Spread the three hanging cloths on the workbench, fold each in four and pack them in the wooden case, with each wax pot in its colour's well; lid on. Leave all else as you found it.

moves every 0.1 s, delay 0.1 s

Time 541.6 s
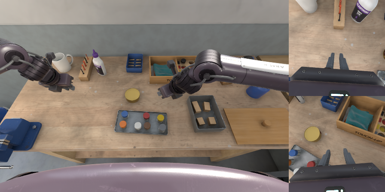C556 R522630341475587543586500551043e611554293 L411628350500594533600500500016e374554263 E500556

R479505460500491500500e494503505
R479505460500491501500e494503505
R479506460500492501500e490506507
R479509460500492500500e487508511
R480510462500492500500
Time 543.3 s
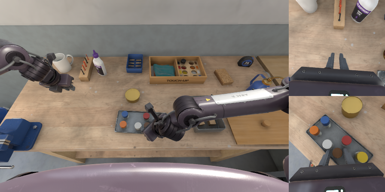C556 R504647309465587535571500571043e602567298 L411629350500594533600500500016e375555263 E500556

hold
R501499499
hold
R501499499500500500484
hold
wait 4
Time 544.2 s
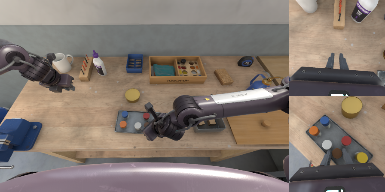C556 R504647309465587535571500571031e602567298 L411629350500594533600500500016e375555263 E500556

R501498499
R501490499500500500495
R502479501500501500500e498487505
R508471509500504500500e502480504
R514467519500507500500e508478500
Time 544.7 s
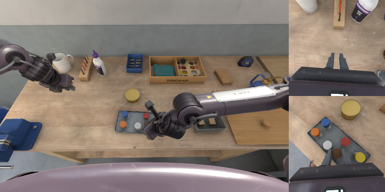C556 R504641310465587536572500570031e602562299 L411629350500594533600500500016e375555263 E500556

R521473528500509500500e513482493
R525481534500510500500e517485490
R527487537500510500500e517490488
R528490538501509500500e515492487
R527493538501509500500e513494490
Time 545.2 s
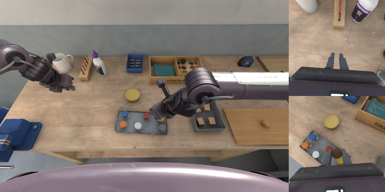C556 R516630328472587541583500556031e610555294 L411629350500594533600500500016e375555263 E500556

R527494538500509500500e509496492
R528495538500510500500e507497494
R528497537501510500500e505496496
R528497538501510500500e501499498
R528497538500511500500e499498502
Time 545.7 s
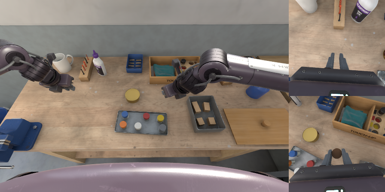C556 R531627349480587546591500541031e614553290 L411629350500594533600500500016e374555263 E500556

R528497538500511500500
R527497538501510500500
R528498537501510500500
R528498537500510500500
R527499537500508500500
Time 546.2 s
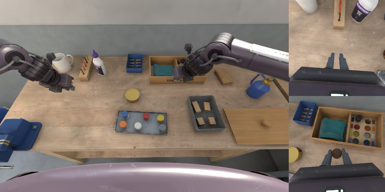C556 R546626371489587549598500521031e612552292 L411629350500594533600500500016e374555263 E500556

R527500537500506500500
R527500537501506500500e488498511
R527501537501505500500
R527502537501505500500
R527503537500505500500
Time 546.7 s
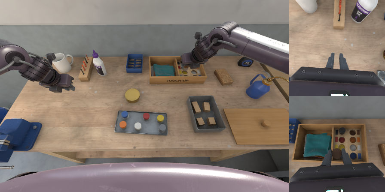C556 R561627392495587549599500510031e605553298 L411629350500594534600500500016e374555262 E500556

R527503537500505500500
R527506536501505499500
R525513533501505499500
R521519528e459510522
R513522516501502500500e467510516
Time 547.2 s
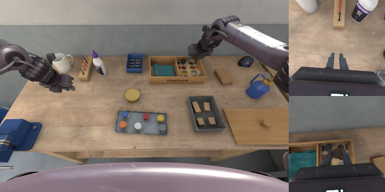C556 R575632413499587549600500501031e589556307 L411629349500594533600500500016e374555262 E500556

R505518505501501500500e480511507
R501512498
hold
hold
hold
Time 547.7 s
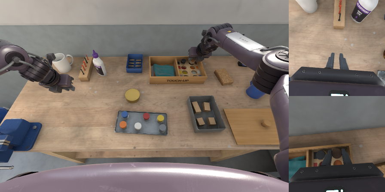C556 R577639416500587550600500500031e586559308 L411629349500594533600500500016e374555262 E500556

hold
hold
R500499497
R500499496
hold
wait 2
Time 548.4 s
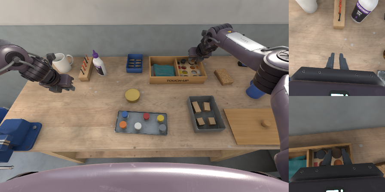C556 R577639416500587550600500500031e586559308 L411629349500594533600500500016e374555262 E500556

R501502499
R501504499
R500506498500499500500
R500506498
R501506498
